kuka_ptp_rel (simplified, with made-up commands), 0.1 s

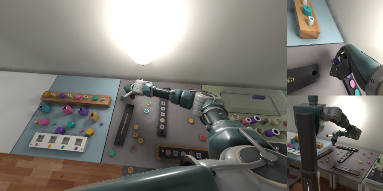R joints 45 26 -76 80 30 -44 37, 566 9 45, 0 0 -100, 87 49 0, 13, tips 17 27 106, 18 66 108, 7 44 64, -10 41 58, -21 40 52. Torso joints 826. Base. Camera 122 -14 753, 52 -9 -85, -17 -99 0

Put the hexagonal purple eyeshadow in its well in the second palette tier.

PTP_REL {A1 -1.30, A2 3.29, A3 -0.35, A4 4.07, A5 -1.01, A6 0.40, A7 0.62}
GRIP(0.0)
SET_middle({middle_x 0.0, middle_y 1.0, middle_z -0.4})
SET_ring({ring_x -0.9, ring_y 0.7, ring_z -1.6})
SET_torso({t1 1.0})
